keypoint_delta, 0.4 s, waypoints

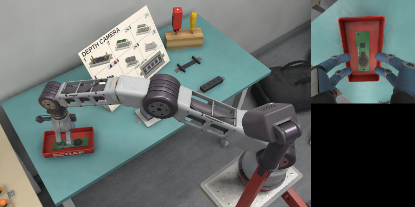R -346 1087 688, -1 100 0, -11 0 99, 53, tips 18 -34 134, 18 35 134, -18 35 135, -18 -35 135. Camera 1150, 0 79 62, 100 0 0

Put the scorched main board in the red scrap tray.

R500426500500499496499499504t500500500i500500500m500500500r500501499
